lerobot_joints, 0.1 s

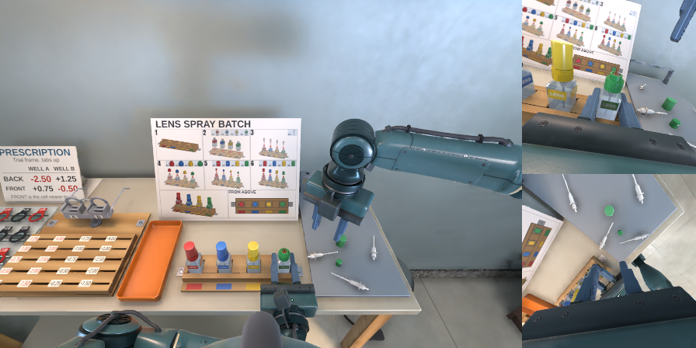R joints 84 41 -89 112 86 -89 107, 411 -139 961, -1 0 -100, -59 -80 1, 38. L joints 31 5 -98 89 -54 -94 -80, 406 -52 849, 100 2 -7, 2 -100 0, 31. Torso joints 424. Base. Head 0 40. Camera 114 0 1361, 76 0 -64, 0 -100 0
{"right_j1.pos": 84.0, "right_j2.pos": 40.7, "right_j3.pos": -88.5, "right_j4.pos": 111.6, "right_j5.pos": 85.7, "right_j6.pos": -89.5, "right_j7.pos": 107.3, "right_grip.pos": 35, "left_j1.pos": 31.3, "left_j2.pos": 5.0, "left_j3.pos": -98.5, "left_j4.pos": 88.7, "left_j5.pos": -54.3, "left_j6.pos": -94.4, "left_j7.pos": -80.1, "left_grip.pos": 28, "t1.pos": 424.0, "forward.pos": 0.0, "left.pos": 0.0, "turn_left.pos": 0.0, "pan.pos": 0.1, "tilt.pos": 40.1}

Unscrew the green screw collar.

{"right_j1.pos": 83.4, "right_j2.pos": 31.5, "right_j3.pos": -87.7, "right_j4.pos": 109.1, "right_j5.pos": 85.0, "right_j6.pos": -90.6, "right_j7.pos": 129.0, "right_grip.pos": 35, "left_j1.pos": 31.3, "left_j2.pos": 5.0, "left_j3.pos": -98.5, "left_j4.pos": 88.7, "left_j5.pos": -54.3, "left_j6.pos": -94.4, "left_j7.pos": -80.1, "left_grip.pos": 21, "t1.pos": 424.1, "forward.pos": -0.2, "left.pos": -0.2, "turn_left.pos": 0.0, "pan.pos": 0.0, "tilt.pos": 40.1}
